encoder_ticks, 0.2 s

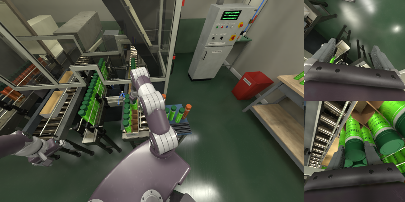R joints 22 52 19 80 31 16 -57, 542 -354 276, 29 3 -96, -10 100 0, 51. L joints 4 11 27 104 0 39 -4, 412 213 441, 0 0 -100, 0 100 0, 94. Torso joints 976. Base. Head -45 52. Camera -3 -54 1040, 43 -43 -79, -71 -71 0
2303,2639,2263,2961,2401,2227,1399,51,2095,2169,2352,3229,2048,2489,2001,94,976,0,0,2048,1537,2639

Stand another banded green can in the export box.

2302,2643,2268,2958,2405,2220,1395,41,2095,2169,2353,3229,2048,2489,2001,94,976,0,0,2048,1537,2639
